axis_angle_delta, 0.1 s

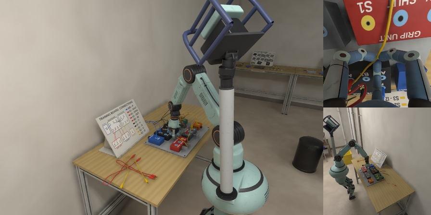R 407 -236 869, 0 0 -100, 61 79 0, 7, tips 0 -11 133, 10 6 133, -10 6 134. Base. Camera -203 926 1661, 48 -78 -39, -85 -53 0

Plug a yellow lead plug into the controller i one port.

position: 0.0 0.0 0.0; gripper: 0.0; thumb: 0.0 0.4 0.0; index: -0.5 -0.3 0.0; middle: 0.6 -0.3 -0.1
